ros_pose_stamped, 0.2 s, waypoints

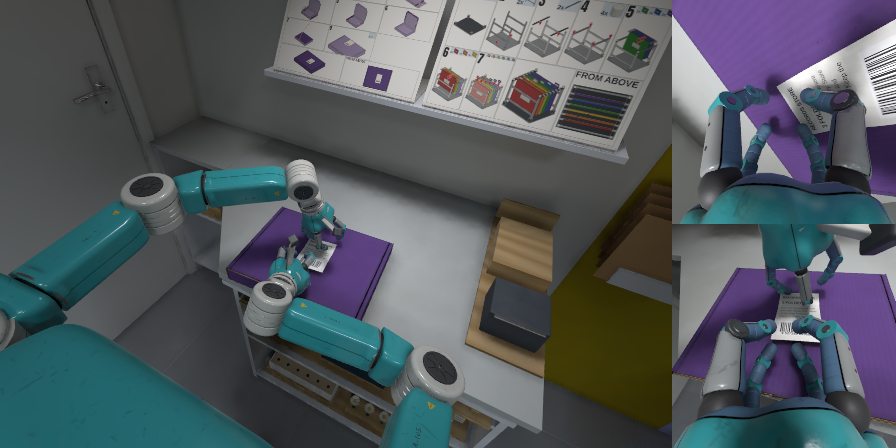R 509 54 95, 86 26 -44, -13 -71 -69, 28, tips 0 -20 123, 21 0 124, 0 21 123, -21 0 123. L 645 53 63, 30 -16 -94, -91 -34 -23, 49, tips 0 32 123, 30 0 123, 0 -30 123, -31 0 123. Base. Camera 73 -230 678, 68 31 -67, 46 -89 6
right_pose: {position: {x: 0.5089, y: 0.0537, z: 0.0948}, orientation: {x: -0.813, y: 0.241, z: -0.444, w: 0.291}}
right_gripper: {position: 0.0279}
right_thumb: {thumb_x: 0.0000, thumb_y: -0.0202, thumb_z: 0.1229}
right_index: {index_x: 0.0208, index_y: 0.0000, index_z: 0.1236}
right_middle: {middle_x: 0.0000, middle_y: 0.0211, middle_z: 0.1232}
right_ring: {ring_x: -0.0206, ring_y: 0.0000, ring_z: 0.1228}
left_pose: {position: {x: 0.6448, y: 0.0526, z: 0.0627}, orientation: {x: -0.800, y: 0.575, z: -0.172, w: 0.023}}
left_gripper: {position: 0.0487}
left_thumb: {thumb_x: 0.0000, thumb_y: 0.0320, thumb_z: 0.1225}
left_index: {index_x: 0.0297, index_y: 0.0000, index_z: 0.1226}
left_middle: {middle_x: 0.0000, middle_y: -0.0301, middle_z: 0.1226}
left_ring: {ring_x: -0.0310, ring_y: 0.0000, ring_z: 0.1228}
base: {forward: 0.0000, left: 0.0000, turn_left: 0.000}

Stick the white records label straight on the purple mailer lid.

right_pose: {position: {x: 0.5106, y: 0.0539, z: 0.0943}, orientation: {x: -0.813, y: 0.241, z: -0.443, w: 0.291}}
right_gripper: {position: 0.0280}
right_thumb: {thumb_x: 0.0000, thumb_y: -0.0203, thumb_z: 0.1229}
right_index: {index_x: 0.0209, index_y: 0.0000, index_z: 0.1236}
right_middle: {middle_x: 0.0000, middle_y: 0.0213, middle_z: 0.1231}
right_ring: {ring_x: -0.0204, ring_y: 0.0000, ring_z: 0.1228}
left_pose: {position: {x: 0.6452, y: 0.0536, z: 0.0522}, orientation: {x: -0.800, y: 0.575, z: -0.171, w: 0.026}}
left_gripper: {position: 0.0280}
left_thumb: {thumb_x: 0.0000, thumb_y: 0.0230, thumb_z: 0.1205}
left_index: {index_x: 0.0167, index_y: 0.0000, index_z: 0.1186}
left_middle: {middle_x: 0.0000, middle_y: -0.0161, middle_z: 0.1186}
left_ring: {ring_x: -0.0160, ring_y: 0.0000, ring_z: 0.1188}
